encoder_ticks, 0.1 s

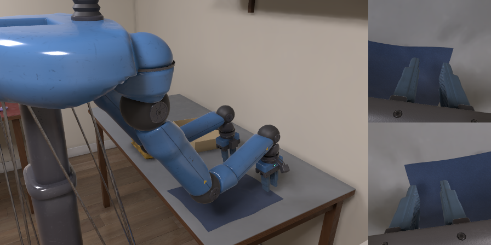R joints -9 27 84 -2 -102 -83, 622 -141 868, 18 0 -98, -98 -2 -18, 32. L joints -13 28 83 -2 -101 -76, 618 97 868, 18 0 -98, 98 2 18, 32. Torso joints 645. Base. Camera -209 -846 1553, 49 78 -38, 85 -53 1
1951,2359,3008,2028,891,1100,32,1896,2368,2994,2022,895,1181,32,645,0,0,2048

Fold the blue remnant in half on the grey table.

1956,2390,2941,2033,904,1097,32,1899,2400,2925,2027,909,1185,32,645,0,0,2048
